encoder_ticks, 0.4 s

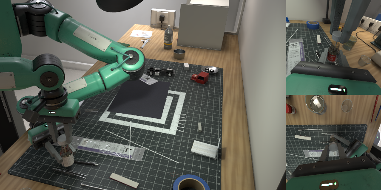R joints 96 -7 -97 75 -83 83 -64, 545 181 898, 0 1 -100, -57 -82 -1, 29. L joints 70 38 -109 129 -10 -107 -70, 541 181 828, 92 26 -30, 27 -96 1, 35. Torso joints 547. Camera 1121 107 1388, -73 42 -54, 49 87 1
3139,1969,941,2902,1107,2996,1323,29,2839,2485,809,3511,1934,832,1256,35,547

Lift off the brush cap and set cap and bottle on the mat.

3168,2001,990,2931,1148,3014,1354,21,2840,2519,812,3523,1935,832,1261,28,547
